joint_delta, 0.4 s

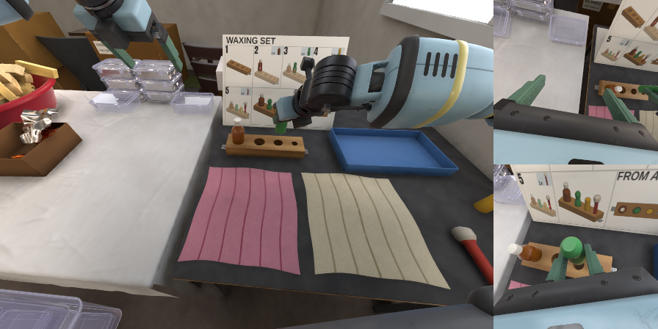R joints 141 40 -104 104 -118 59 -117, 664 -156 116, 66 14 -73, 20 -98 0, 32. L joints 150 29 -91 74 92 -79 32, 692 163 265, 48 -13 -87, -26 -97 0, 110. Torso joints 250. Base. Camera 240 -8 398, 67 -7 -74, -10 -100 0

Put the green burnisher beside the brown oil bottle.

R476434505476491470484490 L499500500501500501501500 B500500500
